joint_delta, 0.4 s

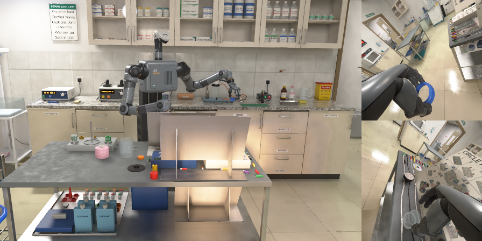R joints 2 17 -32 114 10 -70 10, 498 -82 71, 0 0 -100, 88 47 0, 53, tips 17 12 124, 27 82 125, 6 82 125, -13 40 66. L joints -39 37 56 126 69 -80 -11, 270 598 237, -1 0 -100, -99 -16 1, 50, tips 17 -13 123, 27 -80 124, 6 -79 124, -14 -43 56. Torso joints 767. Base. Camera 2237 -1050 656, -84 49 -24, 50 87 2

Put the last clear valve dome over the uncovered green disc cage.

R490503499486502526494499t500501500i500500500m500500500r500501499 L500500500501500500500485t501484498i501508499m499508499r500500500 B500500500
